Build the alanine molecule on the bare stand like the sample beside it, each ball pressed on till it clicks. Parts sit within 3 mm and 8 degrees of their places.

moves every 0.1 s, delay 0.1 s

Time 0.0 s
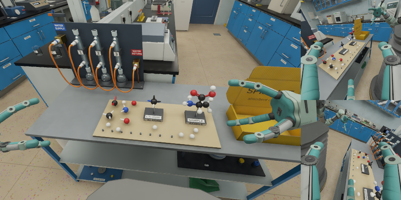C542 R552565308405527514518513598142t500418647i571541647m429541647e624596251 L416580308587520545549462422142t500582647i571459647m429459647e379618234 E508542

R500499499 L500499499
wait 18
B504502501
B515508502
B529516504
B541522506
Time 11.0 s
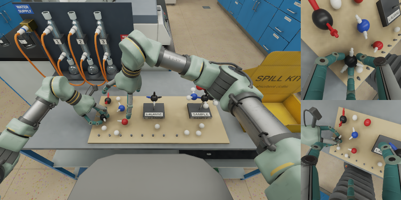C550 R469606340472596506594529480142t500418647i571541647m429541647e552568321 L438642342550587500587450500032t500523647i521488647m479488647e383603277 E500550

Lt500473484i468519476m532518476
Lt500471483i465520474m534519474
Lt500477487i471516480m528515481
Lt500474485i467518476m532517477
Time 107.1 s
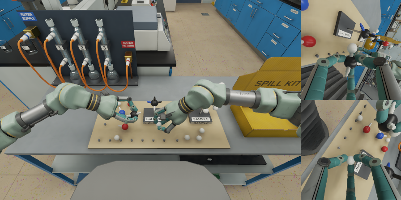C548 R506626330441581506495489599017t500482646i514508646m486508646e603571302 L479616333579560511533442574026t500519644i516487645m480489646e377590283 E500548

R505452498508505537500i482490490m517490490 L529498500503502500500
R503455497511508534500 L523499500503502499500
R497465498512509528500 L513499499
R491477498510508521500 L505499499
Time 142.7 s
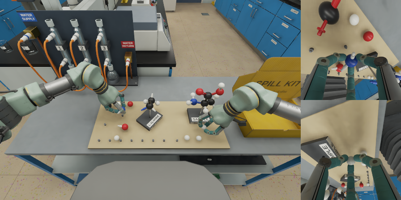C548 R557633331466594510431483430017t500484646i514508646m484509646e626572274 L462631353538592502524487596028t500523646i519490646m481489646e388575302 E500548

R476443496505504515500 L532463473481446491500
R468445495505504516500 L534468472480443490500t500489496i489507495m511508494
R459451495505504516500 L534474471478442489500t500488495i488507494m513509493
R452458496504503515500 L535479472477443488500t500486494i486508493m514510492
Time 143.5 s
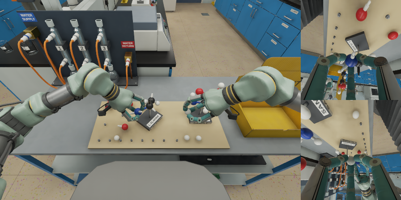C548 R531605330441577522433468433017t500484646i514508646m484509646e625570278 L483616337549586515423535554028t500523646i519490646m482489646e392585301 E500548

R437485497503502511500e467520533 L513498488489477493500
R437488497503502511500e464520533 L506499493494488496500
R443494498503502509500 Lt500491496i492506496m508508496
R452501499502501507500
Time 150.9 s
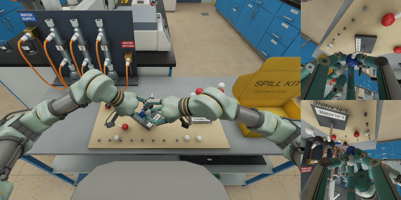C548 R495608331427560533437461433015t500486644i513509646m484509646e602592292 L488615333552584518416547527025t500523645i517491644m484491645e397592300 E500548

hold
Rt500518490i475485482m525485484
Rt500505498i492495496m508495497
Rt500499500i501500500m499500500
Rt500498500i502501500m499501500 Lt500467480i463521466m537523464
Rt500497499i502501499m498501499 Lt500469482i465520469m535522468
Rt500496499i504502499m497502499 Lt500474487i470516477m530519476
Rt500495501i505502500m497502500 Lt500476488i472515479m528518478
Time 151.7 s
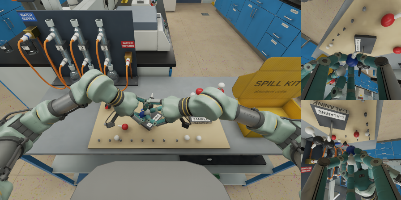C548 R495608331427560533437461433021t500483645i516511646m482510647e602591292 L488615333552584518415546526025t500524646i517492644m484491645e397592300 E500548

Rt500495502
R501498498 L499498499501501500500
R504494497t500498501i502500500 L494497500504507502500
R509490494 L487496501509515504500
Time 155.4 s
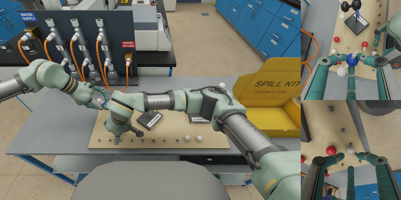C548 R459634322473596512420485442038t500473646i524513646m477513647e545580317 L446616347551584517556483419025t500525646i517492644m483492645e368564285 E500548

hold
hold
R501499499m501500500 L501498499
R500503500t500502499i498499499m502499499
R499508500t500506498i492496497m508495497
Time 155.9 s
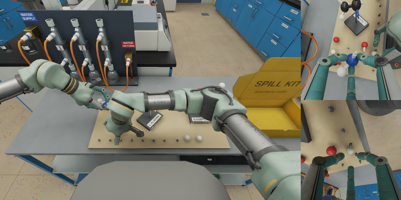C548 R460634322473596512420485442037t500473646i524513646m477513646e546580317 L446616346551584517556483419025t500525646i517492644m483492645e368564285 E500548

R498516500t500501500i498499500m502499500
R497521500t500505499i493496498m507496498
R497523500t500500501i500500501m500500501
R497522501t500498501i503502501m497502501
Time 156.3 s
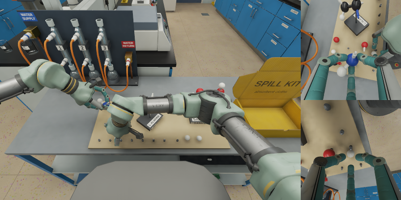C548 R459640322473596512420485442025t500478645i518510645m483510645e545583316 L446616347551584517556483419025t500525646i517492644m483492645e368564285 E500548

R498517501i504503502m495503502
R499512500
R500506499
hold
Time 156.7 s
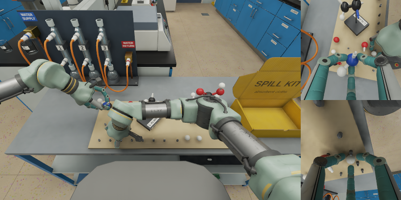C548 R458646323473596512420485442033t500475646i521512646m479512647e544587314 L446616347551584517556483419025t500525646i517492644m483492645e368564285 E500548

hold
R501500499500499500500t500503500i497498500m504498500
Rt500504500i496497500m504497500
Rm505497500
Rt500504500i496497500m505497500
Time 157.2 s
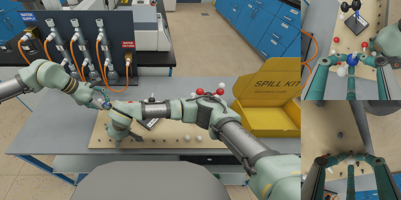C548 R458646323474596513420486441029t500477646i519511647m481511647e544587314 L446616347551584517556483419025t500525646i517492644m483492645e368564285 E500548

Rt500504500i496498500m505497500
Rt500504500i496498500m505497500
Rt500502500i499500500m501500499
Rt500505498i493496497m507496496
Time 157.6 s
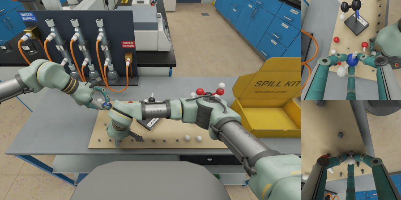C548 R458646323474596513420486441020t500480647i516509647m485508648e544587314 L446616347551584517556483419025t500525646i517492644m483492645e368564285 E500548

Rt500510496i487493493m514492492
Rt500514493i482490489m519490489
hold
Rm517491490
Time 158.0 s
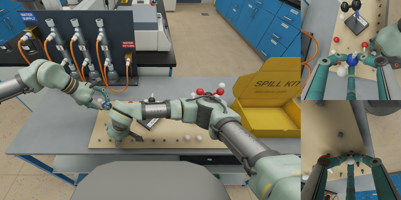C548 R458646323473596512420486441017t500482646i514508646m486507646e544588314 L446616347551584517556483419025t500525646i517492644m483492645e368564285 E500548

Rt500508496i489493494m512493493
hold
hold
R501496498m512494494
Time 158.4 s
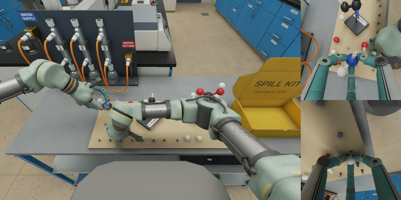C548 R458646323473596512420485441017t500481646i514508646m486507646e544588314 L446616347551584517556483419025t500525646i517492644m483492645e368564285 E500548

R502491498
R505483499500499501500
R510475500500497502500
R520468502500491505500
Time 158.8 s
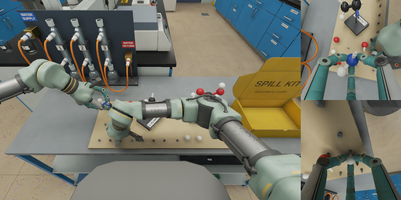C548 R458644323473596512421485441017t500481646i514508646m486507646e544587314 L446616347551584517556483419025t500525646i517492644m483492645e368564285 E500548

R530462504500484508500 L503498498
R541458507501477512500 L510498496
R548455509503473515500t500510496i487493493m514493493 L520498493
R552454509506472517500t500512495i486492492m516492492 L537499488
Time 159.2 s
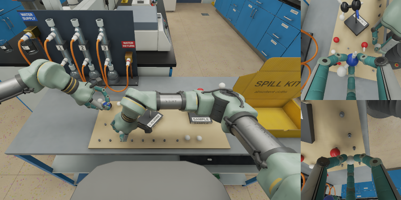C548 R466633324464593508432480430017t500481646i514508646m486507646e558582316 L447616346551584517556483419025t500525646i517492644m483492645e369564285 E500548

R552453509510473518500t500513494i484490491m517491490 L552499484
R551452508514474518500 L564498480
R550452506517475518500 L569498478
R548454505520477516500e563485472 L569497478500499499500
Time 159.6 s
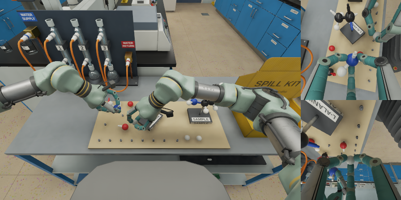C548 R482617327445584502462477410017t500482646i514508646m487507646e583578311 L461616342551585517556483419025t500525646i517492644m483492645e374566291 E500548

R545458504520480515500 L565498479
R534470504518484512500 L553498483
R521483503514488509500 L539499487
R507497503509493505500t500509496i489493494m512495494 L521498493
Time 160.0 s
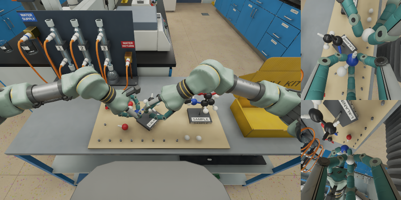C548 R497603329431572504488494401017t500482646i514508646m487507646e602573302 L482616335551584517557482419025t500525646i517492644m483492645e386570302 E500548

R498505502 L509499496
hold
Rm511494494
R499500499
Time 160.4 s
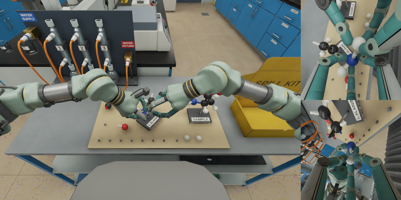C548 R498603330427568506494502400017t500482646i515508646m487508646e604575299 L488616334551584517557482419025t500525646i517492644m483492645e390570305 E500548

L500498499
hold
hold
hold
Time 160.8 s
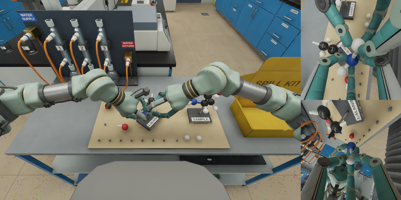C548 R498603330427568506494502400017t500482646i515508646m487508646e604575299 L488615334551584517556482419025t500525646i517492644m483492645e390570305 E500548

L499499499
R498499499 L498499499
hold
L499499499
hold
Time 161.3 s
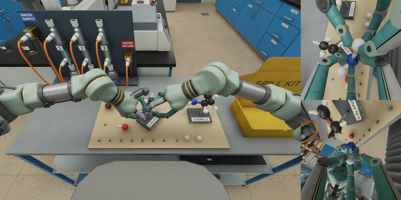C548 R498603330427568505494501400017t500482646i515508646m487508646e604575299 L488616334551584517557482419025t500525646i517492644m483492645e390570305 E500548

hold
R500500498
R499502498
R498504499500500501500
R497505499
R497506500
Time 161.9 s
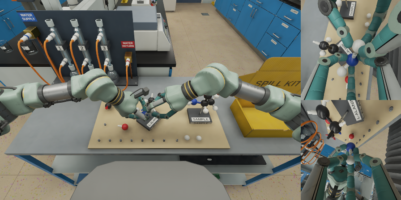C548 R497604330427568505494501400017t500482646i515508646m487508646e604576299 L488616334551584517557482419025t500525646i517492644m483492645e390570305 E500548

R496505500
R496505500
R496505500 Lt500475488i473515480
R496505500
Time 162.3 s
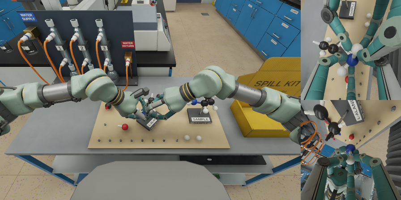C548 R496606331427568506494501400017t500481646i515508646m487507646e603577299 L488616334551584517557482419025t500525646i517492644m483492645e390570305 E500548

R496505500
R496504500
R497503500i488493493m511493494 Lt500472486i470517477m531519474
R501498498t500511495i486492492m513492493 Lt500468482i466519471m535521468
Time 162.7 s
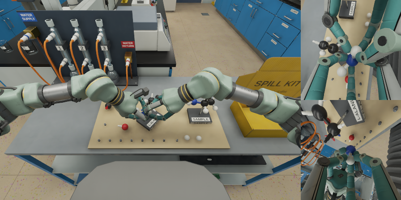C548 R495608331427568506494501400017t500482646i515508646m486508646e602578300 L487616334551584517557482420025t500525646i516492644m483492645e390570305 E500548

hold
Li467520471
L500498499
hold
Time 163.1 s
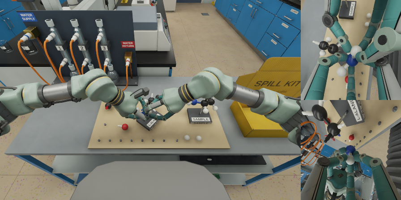C548 R495608331427568506494501400017t500482646i514508646m486507646e602578300 L488616334551584517556482419025t500524646i517492644m483492645e390570305 E500548

hold
R498501500t500516492i481489488m520489488 Lt500474487i472516478m529518476
R497503500t500519490i477486484m524487484 Lt500475488i473515480m528518478
R496505500
R495506500t500522488i474484481m527484480 Lt500472485i469518475m532520473
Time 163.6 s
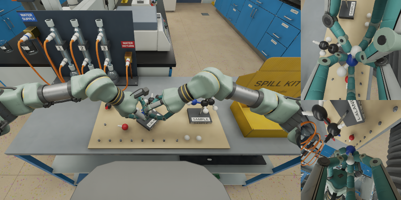C548 R495608331427568506494501400017t500482645i514508646m487507646e602578300 L487616334551584517557482419025t500524646i517492644m483492645e390570305 E500548

R495507500t500524486i471482478m530483477 Lt500469482i467520471m536521468
R494508500t500527483i468481474m533481473 Lt500466479i464522466m539523463
R494509500 Lt500467480
R494509500t500526484i469480474
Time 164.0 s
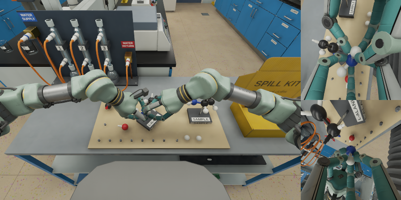C548 R494609331426568506494502400016t500483645i513508645m487507646e601579300 L487617334551585517557482420025t500523646i516491644m483491645e390571305 E500548

R495508500
R496507499 Lt500466478i465521469m539522466
hold
hold
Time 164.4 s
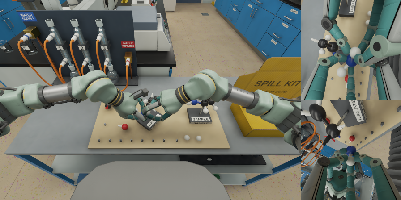C548 R493610332426567506494502400016t500483645i513509645m486507646e600580300 L487617334550585517557482420025t500522646i515490644m482490645e390571305 E500548

Rt500525485i469481475m534481472 Li465522468m539524464
Lt500469480i465523468m539524463
R497506499498499501500
R497506500495497504500
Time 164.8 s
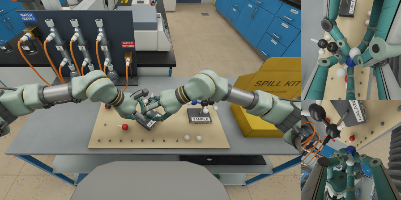C548 R493610332426567506494502400016t500483645i512509645m486507646e600580300 L487617334550585517557482420024t500520645i515489644m482489646e390571305 E500548

R498507501495496505500
R498506500
R497506499498498501500
hold
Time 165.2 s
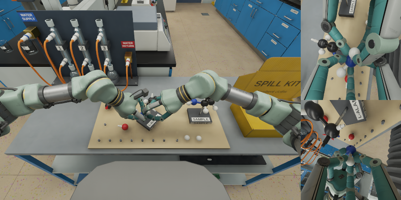C548 R493611332423564500497497400015t500483644i512509644m485507646e600582299 L487618334550585517557482420024t500520645i514488644m481489646e390571305 E500548

hold
hold
R497506498500501497500
R496507499500501495500
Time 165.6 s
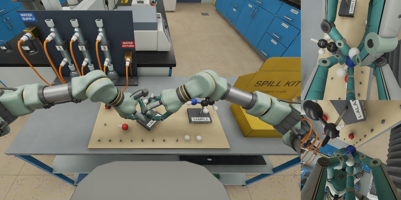C548 R493611332423564499498497400015t500484644i511509644m485507646e600582299 L487618334550585517557482420024t500520645i514488644m481489646e390571305 E500548

R495508499500501493500
R495508499499501493500
R495508499499501494500
hold
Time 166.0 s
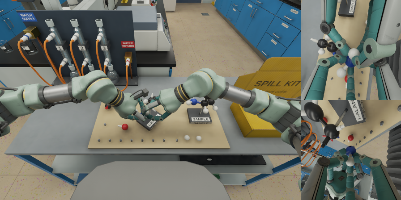C548 R493611332426568500497497400015t500484644i511510644m485506646e599580301 L487618334550585517557482420024t500519644i514487644m481488646e390571305 E500548

R497507498
hold
hold
R500504497
R502500496
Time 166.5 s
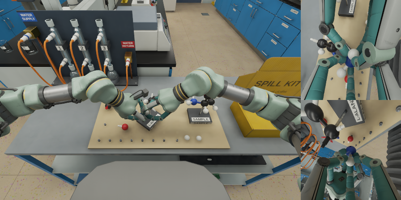C548 R492611332428569500497497400015t500484644i511510644m485506646e598579302 L487618334550585517557482420025t500519644i513487644m480488646e390571304 E500548

R504496496
R505493495
R506492496
R506491496 Li466523468m540524464
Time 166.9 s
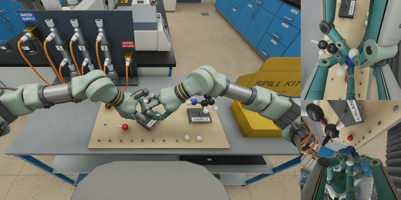C548 R494610332428570500497497400016t500483645i511509644m485506646e599578302 L487617334551584517556482419024t500520644i514488644m481488646e390571305 E500548

R505493497
R503495497 Lt500468479i465521468m538523466
hold
Lm537523468
